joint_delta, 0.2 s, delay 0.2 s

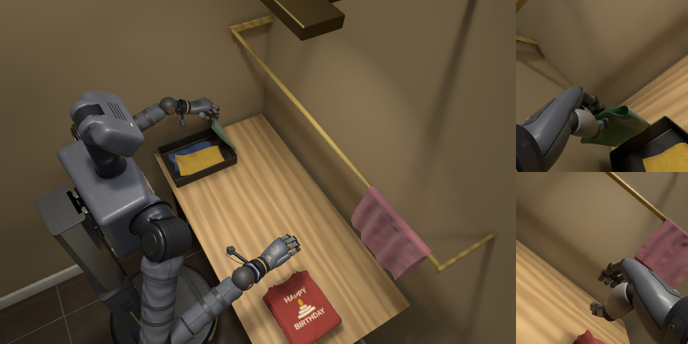R joints -35 24 17 130 30 -21 -1, 426 -333 1022, 64 3 -77, 77 4 64, 46, tips 15 17 124, 21 77 125, 4 77 125, -13 77 121, -28 79 109. L joints 2 36 2 105 47 -42 -10, 575 331 1017, 44 -12 -89, -86 22 -46, 0, tips 16 -42 123, 21 -57 126, 4 -57 125, -12 -52 122, -28 -54 109. Torso joints 838. Base. Camera -45 -696 2248, 39 44 -81, 79 -61 4

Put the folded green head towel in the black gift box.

R500500500500500500500501t500500500i500500500m500500500r500500500l500500500 L418495526523506558482499t501487495i500510496m500503498r500500500 B500500500
